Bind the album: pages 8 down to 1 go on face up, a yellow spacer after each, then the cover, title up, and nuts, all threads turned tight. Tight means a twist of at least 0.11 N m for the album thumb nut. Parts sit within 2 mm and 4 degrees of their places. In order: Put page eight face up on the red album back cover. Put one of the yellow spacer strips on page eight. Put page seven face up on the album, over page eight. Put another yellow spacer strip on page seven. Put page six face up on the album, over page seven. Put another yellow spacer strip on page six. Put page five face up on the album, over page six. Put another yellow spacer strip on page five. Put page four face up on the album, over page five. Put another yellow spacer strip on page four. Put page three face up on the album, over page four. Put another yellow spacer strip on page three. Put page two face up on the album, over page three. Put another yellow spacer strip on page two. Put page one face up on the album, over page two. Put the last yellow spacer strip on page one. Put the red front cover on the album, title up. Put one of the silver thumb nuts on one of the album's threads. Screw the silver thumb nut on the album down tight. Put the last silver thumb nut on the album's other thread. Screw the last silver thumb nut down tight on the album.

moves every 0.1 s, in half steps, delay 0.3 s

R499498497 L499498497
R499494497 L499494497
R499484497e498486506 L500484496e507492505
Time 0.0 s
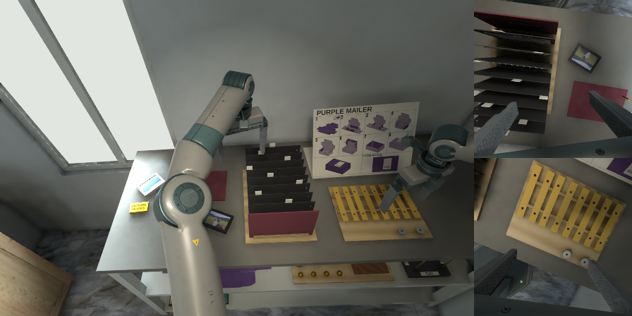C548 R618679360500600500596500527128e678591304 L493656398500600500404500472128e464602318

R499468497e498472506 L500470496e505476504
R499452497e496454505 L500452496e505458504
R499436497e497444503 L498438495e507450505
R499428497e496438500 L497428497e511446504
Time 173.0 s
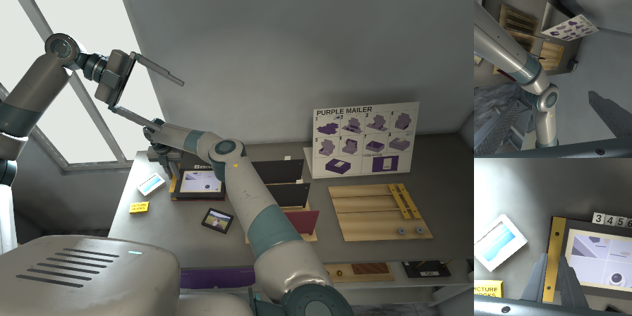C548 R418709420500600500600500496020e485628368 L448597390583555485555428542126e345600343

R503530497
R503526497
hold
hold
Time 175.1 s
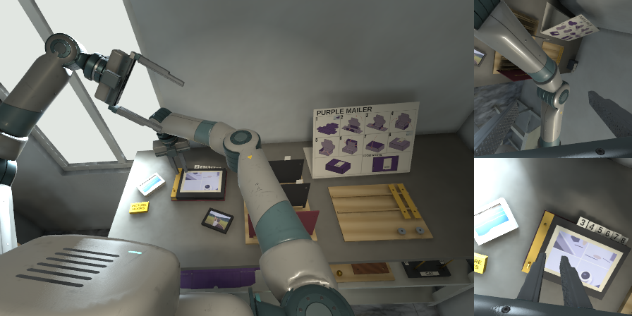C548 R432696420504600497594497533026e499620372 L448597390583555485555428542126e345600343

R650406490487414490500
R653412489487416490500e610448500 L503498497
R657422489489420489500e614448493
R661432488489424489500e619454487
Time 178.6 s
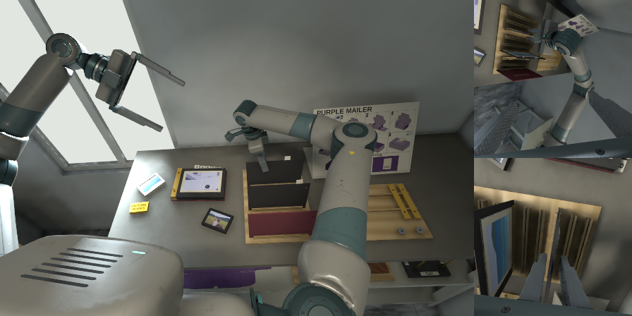C548 R514692414524597494498506600023e565616365 L449597390582555485555428542126e345600343

hold
hold
hold
hold
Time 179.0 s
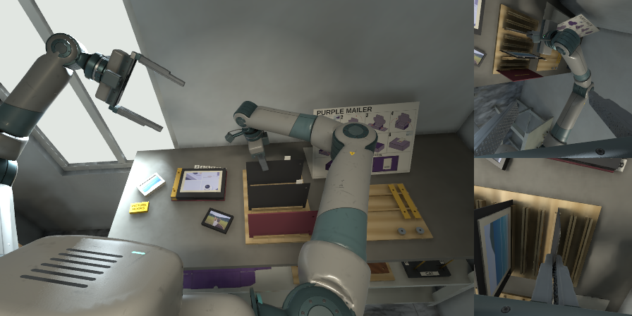C548 R514693414524597495498505600004e565616365 L449597390582555485555428542126e345600343

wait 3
R497474497 L509512504
R496450500 L523526511501502498500
R490420503 L539544520
R488402504 L551554524501504496500
R479380505e476438506 L553552519
R472360506e466406504 L548542510
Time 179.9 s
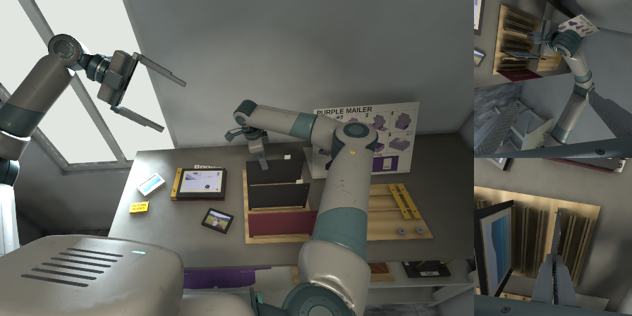C548 R514689414524597495498506600004e564614365 L451599392583554485555428542126e347603344

R465344506e454384503 L532526502
R463336502500498500500e452376496
R459336495502490505500e459378488
R454342486504478512500e476386478
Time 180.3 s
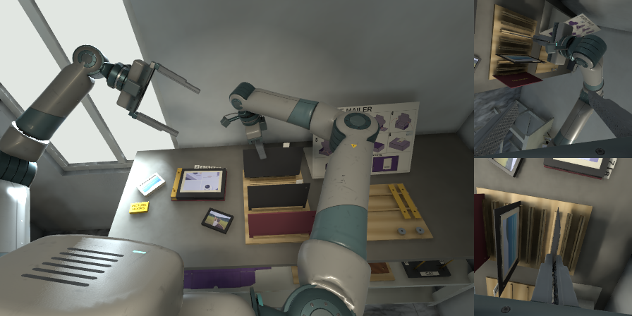C548 R511671416524597494498506600004e561601366 L459607395583553484555427541126e352607347

R450358468505456526500e512412468
R444376450506436539500e547446463
R441392432508418550500e576480459
R439400420508408557500e586504461
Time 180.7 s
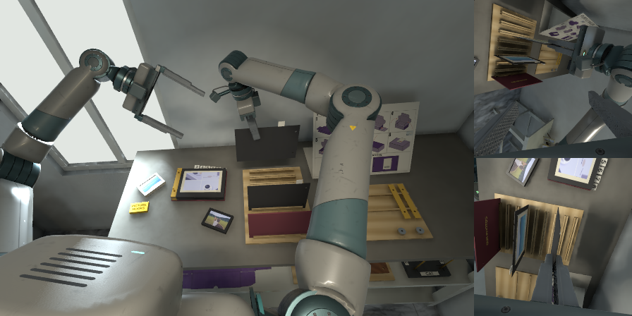C548 R505648415522598496494505600004e557586364 L460608395583553484555427541126e352607348

R438402411509402559500e585520465
R436402406508400561500e574532471
R435402403508398561500e559546482
R437404404508400561500e542554493
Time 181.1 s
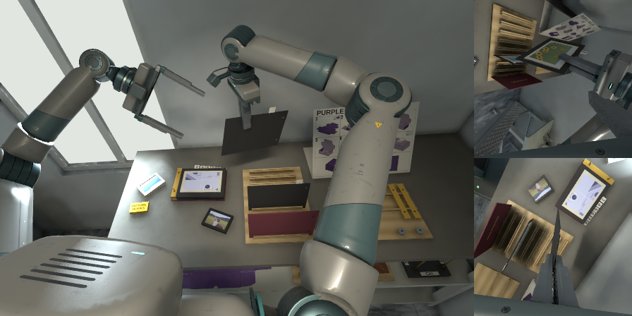C548 R495628405494600505451493587004e570580356 L460608395583553484555427541126e352607348

R443410411508408557500
R452420421506420550500
R463436436505438541500
R474454451504454529500
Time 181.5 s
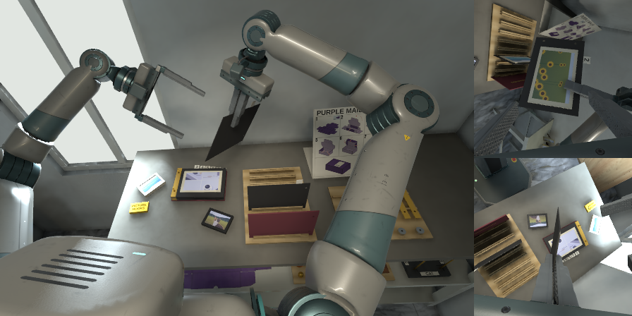C548 R486615393465594499421471554004e577584353 L460608395583553484555427541126e352608348

R484472470502472518500
hold
hold
hold
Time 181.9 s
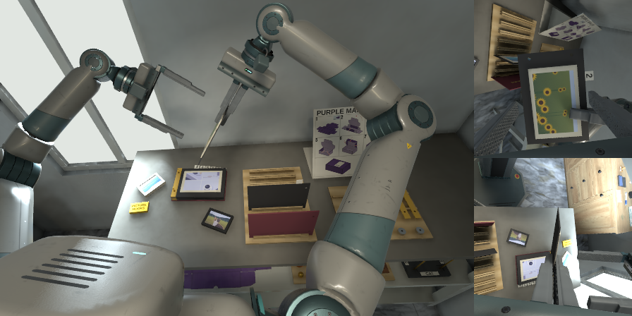C548 R479604382446583484416449519004e578591354 L460608395583553484555427541126e352608348

hold
hold
hold
L497498497
L495498496
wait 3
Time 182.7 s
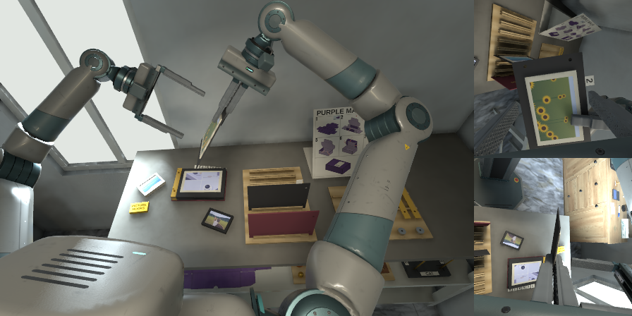C548 R478603381445581482417447516004e578591355 L460608395583553484555427541126e352608348

hold
L519512497
L538524496
L559538491501500498500
L565540489
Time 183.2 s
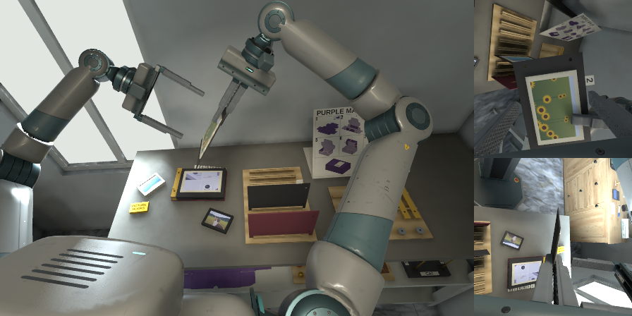C548 R478603381445581482417447516004e578591355 L459608395583553484555427541126e352608347

L559534487
L543524489
R498498495 L524514492
hold
